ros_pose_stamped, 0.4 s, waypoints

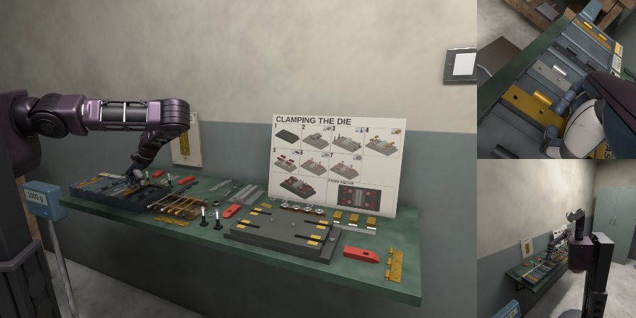R 305 -264 51, -19 -5 -98, 49 86 -14, 9, tips 14 23 91, 15 52 92, 5 38 53, -9 36 47, -18 35 43. Base. Camera -742 -631 469, 96 -2 -29, -3 -100 -5
pose: {position: {x: 0.3047, y: -0.2638, z: 0.0507}, orientation: {x: -0.262, y: -0.960, z: 0.050, w: 0.087}}
gripper: {position: 0.0088}
thumb: {thumb_x: 0.0141, thumb_y: 0.0234, thumb_z: 0.0913}
index: {index_x: 0.0150, index_y: 0.0520, index_z: 0.0917}
middle: {middle_x: 0.0053, middle_y: 0.0376, middle_z: 0.0529}
ring: {ring_x: -0.0089, ring_y: 0.0359, ring_z: 0.0472}
little: {little_x: -0.0183, little_y: 0.0348, little_z: 0.0429}
base: {forward: 0.0000, left: 0.0000, turn_left: 0.000}

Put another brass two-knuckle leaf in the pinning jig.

pose: {position: {x: 0.3045, y: -0.2641, z: 0.0422}, orientation: {x: -0.262, y: -0.960, z: 0.051, w: 0.088}}
gripper: {position: 0.0000}
thumb: {thumb_x: 0.0143, thumb_y: 0.0291, thumb_z: 0.0885}
index: {index_x: 0.0167, index_y: 0.0452, index_z: 0.0883}
ring: {ring_x: -0.0091, ring_y: 0.0361, ring_z: 0.0471}
little: {little_x: -0.0179, little_y: 0.0348, little_z: 0.0430}
base: {forward: -0.0001, left: -0.0002, turn_left: 0.000}
